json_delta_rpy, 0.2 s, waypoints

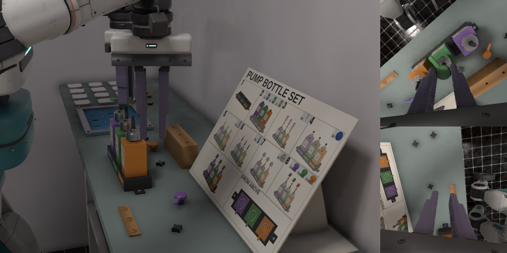R 390 -320 229, 0 0 -100, -99 14 0, 21. L 362 18 195, 0 0 -100, 38 92 0, 27. Base. Camera 307 -1092 509, 18 93 -33, 98 -18 2

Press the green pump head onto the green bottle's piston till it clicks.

{"right": {"position": {"x": -0.2, "y": -0.2, "z": 0.2}}, "left": {"position": {"x": 0.9, "y": -0.4, "z": -5.0}, "rotation": {"roll": -0.1, "pitch": -0.1, "yaw": 0.0}, "grip": 0.12}, "base": {"forward": -0.2, "left": 0.0, "turn_left": 0.0}}
